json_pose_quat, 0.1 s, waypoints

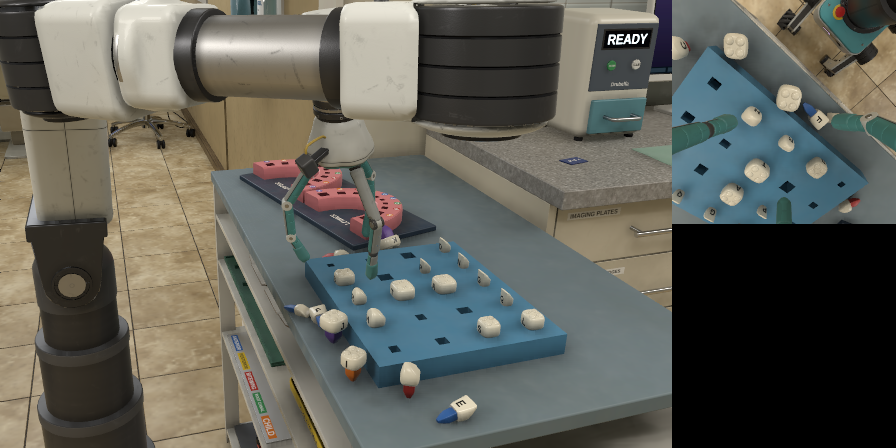R 360 -69 136, 13 13 -98, -23 97 10, 103, tips 0 -57 199, 50 29 200, -51 29 200. Base. Camera 67 -903 527, 29 88 -37, 95 -31 2
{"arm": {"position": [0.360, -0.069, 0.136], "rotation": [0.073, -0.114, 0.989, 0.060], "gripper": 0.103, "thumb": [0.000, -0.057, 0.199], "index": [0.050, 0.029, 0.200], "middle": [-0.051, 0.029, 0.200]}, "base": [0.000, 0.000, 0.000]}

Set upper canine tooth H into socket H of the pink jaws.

{"arm": {"position": [0.385, -0.091, 0.128], "rotation": [0.020, -0.033, 0.999, 0.016], "gripper": 0.085, "thumb": [0.000, -0.046, 0.199], "index": [0.041, 0.023, 0.200], "middle": [-0.041, 0.023, 0.200]}}
